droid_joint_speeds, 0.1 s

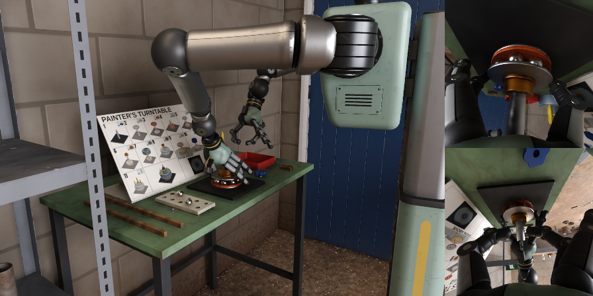R joints 94 66 -106 120 -49 12 -24, 461 -180 132, 6 54 -84, -98 18 4, 23, tips 0 -22 129, 23 103 129, 0 19 130, -23 103 129. L joints 92 19 -120 98 -31 8 -12, 479 -71 45, -7 -52 -85, 100 -4 -5, 99, tips 0 60 145, 23 -85 142, 0 -57 147, -23 -85 142. Torso joints 759. Base. Camera -15 979 425, 42 -87 -24, -90 -43 -1

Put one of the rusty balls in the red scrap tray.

[-0.01, 0.00, -0.01, 0.00, 0.01, -0.01, -0.01, 0.82, 0.000, 0.000, 0.000, 0.000, 0.000, 0.000, 0.000, 0.000, 0.000, 0.000, 0.000, 0.000, 0.14, 0.03, 0.03, 0.10, -0.04, 0.05, 0.10, 0.34, 0.000, 0.000, 0.000, 0.000, 0.000, 0.000, 0.000, 0.000, 0.000, 0.000, 0.000, 0.000, 0.007, 0.000, 0.000, 0.00]
